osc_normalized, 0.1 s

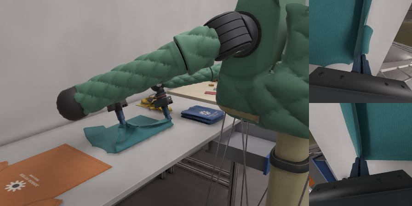R 635 -192 856, -41 0 -91, 91 0 -41, 3. L 657 158 922, -41 -1 -91, -91 0 41, 3. Base. Camera -353 1113 1473, 61 -73 -31, -77 -64 0

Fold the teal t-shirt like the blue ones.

[0.027, 0.000, -0.004, -0.001, 0.039, 0.001, 0.94, 0.072, 0.000, -0.027, 0.005, 0.034, -0.001, 0.93, 0.000, 0.000, 0.000]
